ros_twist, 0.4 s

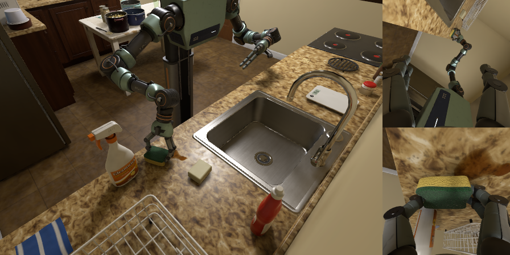R 439 -596 934, 13 -41 -90, 92 39 -4, 68, tips 0 -45 146, 12 40 147, -12 40 147. L 355 104 1073, 1 -97 -26, 50 -22 84, 126, tips 0 75 145, 12 -74 147, -12 -74 147. Camera 928 -874 1608, -52 49 -69, 69 72 -1

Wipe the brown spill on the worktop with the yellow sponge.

right_twist: {linear: {x: 0.107, y: 0.075, z: -0.001}, angular: {x: 0.00, y: 0.00, z: 0.00}}
right_gripper: {position: 0.052}
right_thumb: {thumb_x: 0.000, thumb_y: 0.000, thumb_z: 0.000}
right_index: {index_x: 0.000, index_y: 0.000, index_z: 0.000}
right_middle: {middle_x: 0.000, middle_y: 0.000, middle_z: 0.000}
left_twist: {linear: {x: 0.002, y: 0.000, z: -0.001}, angular: {x: 0.00, y: 0.00, z: 0.00}}
left_gripper: {position: 0.126}
left_thumb: {thumb_x: 0.000, thumb_y: 0.000, thumb_z: 0.000}
left_index: {index_x: 0.000, index_y: 0.000, index_z: 0.000}
left_middle: {middle_x: 0.000, middle_y: 0.000, middle_z: 0.000}
